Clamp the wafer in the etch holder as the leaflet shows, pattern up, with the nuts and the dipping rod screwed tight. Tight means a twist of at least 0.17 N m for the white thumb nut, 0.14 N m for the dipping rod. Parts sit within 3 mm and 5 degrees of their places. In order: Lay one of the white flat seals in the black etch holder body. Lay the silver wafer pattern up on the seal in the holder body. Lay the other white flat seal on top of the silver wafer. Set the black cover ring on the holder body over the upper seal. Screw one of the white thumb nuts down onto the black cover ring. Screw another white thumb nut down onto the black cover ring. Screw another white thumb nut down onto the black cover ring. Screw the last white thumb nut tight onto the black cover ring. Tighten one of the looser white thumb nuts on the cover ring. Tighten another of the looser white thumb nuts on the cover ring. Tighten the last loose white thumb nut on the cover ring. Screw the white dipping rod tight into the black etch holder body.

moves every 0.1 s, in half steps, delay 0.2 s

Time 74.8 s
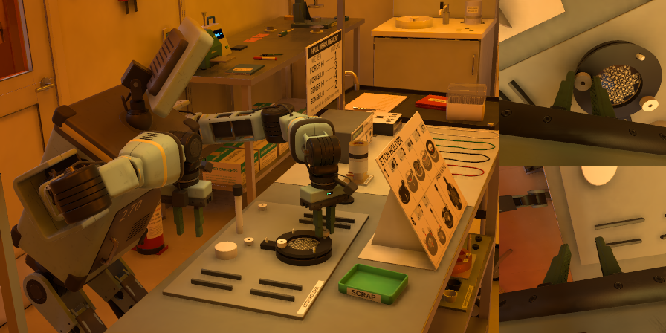C520 R456682639500600500594500465038e411628576 L537697661500600500409500460024e515645735

L502504501500618500500
L500504500501618498500
L500504500501620498500
L500504500500620500500
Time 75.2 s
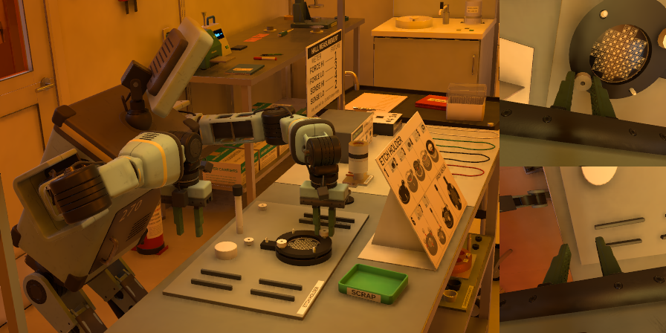C520 R456682639500600500594500465038e411628576 L537697661500600500411500546024e515647734

L500504500500618500500
L500504500500618500500e499496502
L500504500500620500500
L500504500501620498500
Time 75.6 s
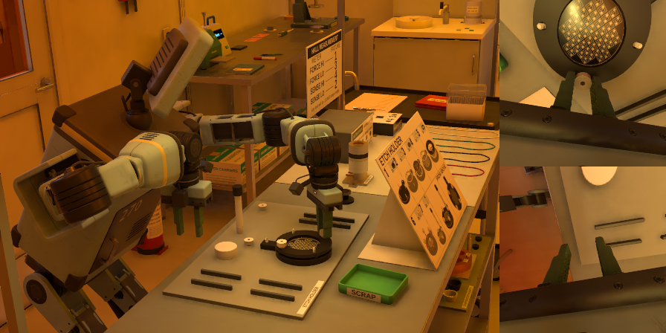C520 R456682639500600500594500465038e411629576 L537697661500600500490500600024e515647734

L500504500501620498500
L500504500500618500500
L500504500500610500500
L500504500500570500500
